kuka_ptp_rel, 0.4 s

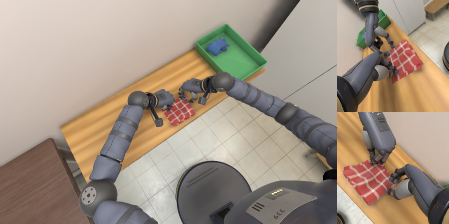R joints 39 21 -42 98 38 -76 24, 558 -40 17, -10 15 -98, 90 43 -2, 21, tips 15 29 124, 24 65 125, 6 64 124, -10 41 65, -21 40 59. L joints 71 33 -83 80 101 -55 -46, 562 67 16, 0 -1 -100, -11 99 -1, 0, tips 15 -48 124, 23 -49 125, 6 -46 125, -10 -40 59, -21 -40 53. Torso joints 640. Base. Camera 303 191 751, 31 -16 -94, -48 -88 -1

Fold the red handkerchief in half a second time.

R: PTP_REL {A1 0.05, A2 0.04, A3 0.05, A4 0.19, A5 0.03, A6 -0.17, A7 0.08}
R: GRIP(21.3)
L: PTP_REL {A1 1.78, A2 0.32, A3 -1.51, A4 0.67, A5 1.26, A6 0.39, A7 0.55}
L: SET_ring({ring_x -0.8, ring_y -1.7, ring_z -2.1})
L: SET_little({little_x -0.3, little_y -0.9, little_z -1.0})
SET_torso({t1 -1.0})
